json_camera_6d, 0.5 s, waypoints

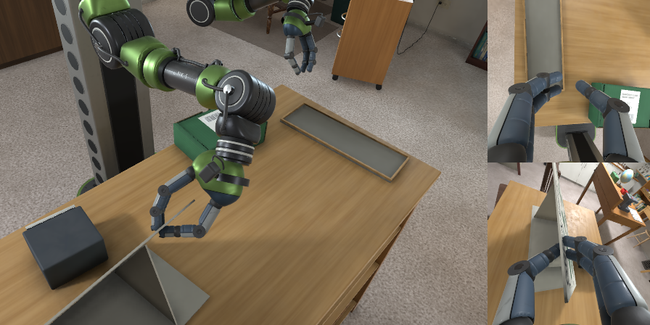R -129 93 610, -79 62 -2, -62 -78 7, 0, tips 0 -15 143, 12 -2 144, -12 0 144. L 163 -266 1102, 17 94 31, -71 33 -62, 20, tips 0 19 145, 12 -18 147, -12 -18 147. Base. Camera 746, 9 -72 -68
{"right": {"position": [-0.129, 0.093, 0.610], "rotation": [-0.033, -0.066, -0.997, -0.615, -0.785, 0.072], "gripper": 0.000, "thumb": [0.000, -0.015, 0.143], "index": [0.012, -0.002, 0.144], "middle": [-0.012, 0.000, 0.144]}, "left": {"position": [0.163, -0.266, 1.102], "rotation": [0.684, 0.114, -0.721, -0.710, 0.334, -0.620], "gripper": 0.020, "thumb": [0.000, 0.019, 0.145], "index": [0.012, -0.018, 0.147], "middle": [-0.012, -0.018, 0.147]}, "base": [0.000, 0.000, 0.000]}

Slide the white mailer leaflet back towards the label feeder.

{"right": {"position": [-0.129, 0.093, 0.610], "rotation": [-0.035, -0.065, -0.997, -0.615, -0.785, 0.073], "gripper": 0.013, "thumb": [0.000, -0.027, 0.144], "index": [0.012, 0.013, 0.145], "middle": [-0.012, 0.014, 0.145]}, "left": {"position": [0.163, -0.266, 1.102], "rotation": [0.687, 0.110, -0.718, -0.706, 0.332, -0.625], "gripper": 0.020, "thumb": [0.000, 0.019, 0.145], "index": [0.012, -0.017, 0.147], "middle": [-0.012, -0.018, 0.147]}, "base": [0.000, 0.000, 0.000]}
